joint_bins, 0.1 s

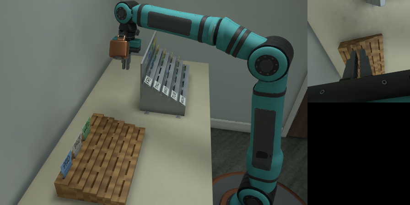R joints 26 6 84 7 91 -112, 666 -259 284, 4 12 -99, -100 7 -3, 6. Base. Camera 473 739 812, 5 -82 -58, -99 -9 4

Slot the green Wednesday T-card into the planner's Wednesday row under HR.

121 129 129 128 125 135 57 128 128 128
